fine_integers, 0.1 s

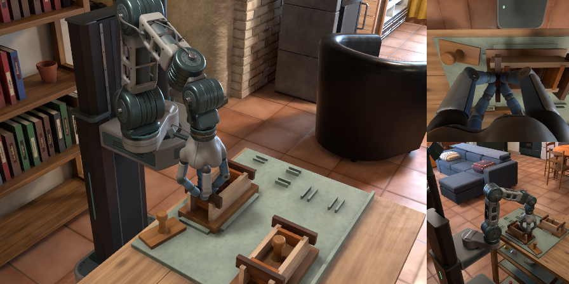R 414 -232 108, 0 2 -100, 71 71 2, 15, tips 0 -17 156, 17 0 155, 0 17 156, -17 0 156. Base. Camera 950 -983 803, -48 71 -51, 82 57 2
41372,-23242,10805,-12046,-28987,-283,1527,0,-1691,15559,1739,0,15546,0,1736,15566,-1688,0,15551,0,0,0

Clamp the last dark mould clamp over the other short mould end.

41372,-23247,10497,-12051,-28990,-281,35,0,215,14455,-1459,100,13346,0,-1557,13267,1511,100,13348,1,-1,2
